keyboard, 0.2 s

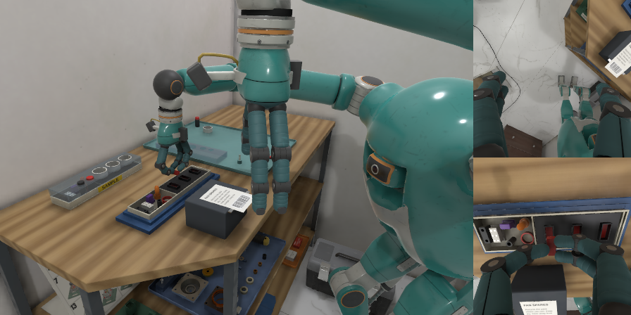R -159 384 723, 0 100 0, 46 0 89, 6, tips 0 -12 130, 12 11 131, -12 11 131. L 31 173 342, 0 100 0, -13 0 99, 126, tips 0 75 145, 12 -74 147, -12 -74 147. Base. Camera 462, 1 42 91, 100 -3 0

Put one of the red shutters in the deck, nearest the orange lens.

R> x6
